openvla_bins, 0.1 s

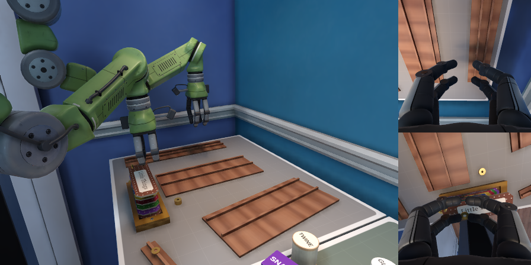R -134 79 669, 12 94 30, 19 28 -94, 6, tips 18 -13 130, 18 9 129, -18 13 130, -18 -13 130. L -5 -43 923, 5 95 31, -36 -28 89, 28, tips 18 22 146, 18 -22 146, -18 -22 146, -18 22 146. Base. Camera 386, -5 -95 -31

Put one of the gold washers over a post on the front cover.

125 126 137 127 118 126 12 128 128 128 128 128 128 128 128 128 128 128 128 128 128 128 128 128 128 57 128 128 128 128 128 128 128 128 128 128 128 128 128 128 128
